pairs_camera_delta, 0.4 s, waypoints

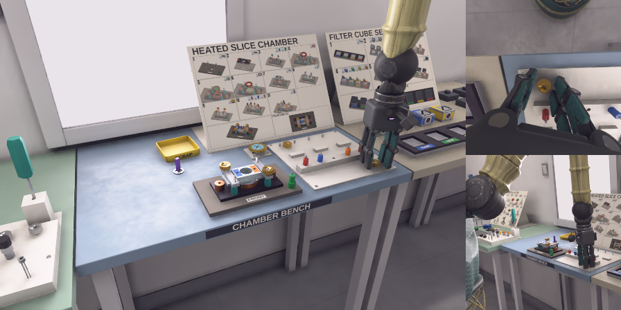R 356 8 837, 2 87 48, -100 4 -4, 36. Base. Camera 440, -2 -88 -48

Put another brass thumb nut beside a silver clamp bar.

position x=-1 y=+1 z=+0 rotation rx=-0.1 ry=+0.0 rz=-0.1 grip=-34
